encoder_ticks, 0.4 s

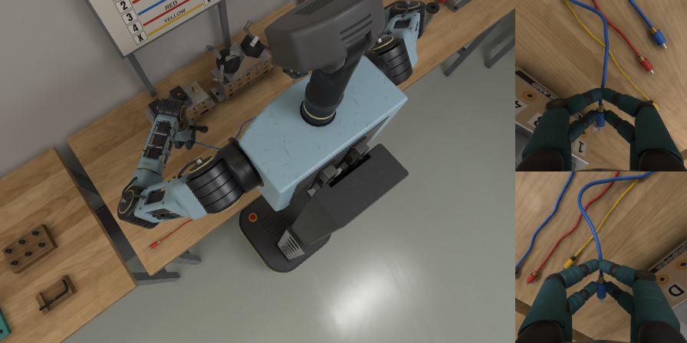R joints 39 63 -71 106 61 -71 1, 395 -291 97, 0 0 -100, 73 69 0, 0, tips 19 -9 127, 19 4 126, -19 12 129, -19 -11 129. L joints 29 45 -56 105 48 -85 4, 405 199 97, 1 0 -100, -71 71 0, 0, tips 19 6 126, 19 -4 126, -19 -12 129, -19 11 129. Torso joints 900. Base. Camera -114 265 1147, 25 -18 -95, -60 -80 -1
2497,2767,1243,3255,2740,1241,2055,0,19,-9,127,19,4,126,-19,12,129,-19,-11,129,2378,2556,1408,3238,2592,1077,2091,0,19,6,126,19,-4,126,-19,-12,129,-19,11,129,900,0,0,2048

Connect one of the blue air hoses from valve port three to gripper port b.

2538,2646,1211,3230,2700,1190,1919,0,19,20,107,19,-32,92,-19,-33,88,-19,33,88,2424,2521,1360,3210,2591,1078,1909,0,19,-20,108,19,32,92,-19,32,89,-19,-33,89,900,0,0,2048
